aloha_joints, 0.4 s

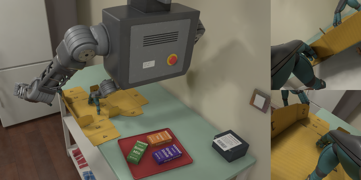R joints 35 11 -95 93 -6 -75 97, 354 112 16, 4 12 -99, 100 8 5, 96, tips 14 -13 122, 21 103 125, 4 103 125, -12 104 122. L joints 26 28 -16 43 98 -79 -109, 527 292 15, 9 -41 -91, -18 89 -42, 69, tips 15 -4 124, 21 -88 125, 4 -89 125, -13 -90 122. Torso joints 615. Base. Camera -738 481 865, 73 -43 -53, -48 -87 5
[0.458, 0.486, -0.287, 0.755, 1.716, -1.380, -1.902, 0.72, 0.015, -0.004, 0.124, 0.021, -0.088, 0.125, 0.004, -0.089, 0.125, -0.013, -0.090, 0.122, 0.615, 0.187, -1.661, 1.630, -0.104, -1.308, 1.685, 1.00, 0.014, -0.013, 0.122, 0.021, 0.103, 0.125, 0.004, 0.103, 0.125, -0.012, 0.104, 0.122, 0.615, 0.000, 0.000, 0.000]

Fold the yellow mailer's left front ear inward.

[0.361, 0.528, -0.336, 1.046, 1.629, -1.310, -1.702, 0.61, 0.015, -0.010, 0.124, 0.021, -0.083, 0.125, 0.004, -0.084, 0.125, -0.012, -0.085, 0.122, 0.594, 0.188, -1.670, 1.596, -0.102, -1.287, 1.707, 0.90, 0.018, -0.005, 0.124, 0.021, 0.103, 0.125, 0.002, 0.086, 0.128, -0.012, 0.104, 0.122, 0.614, 0.000, 0.000, 0.000]
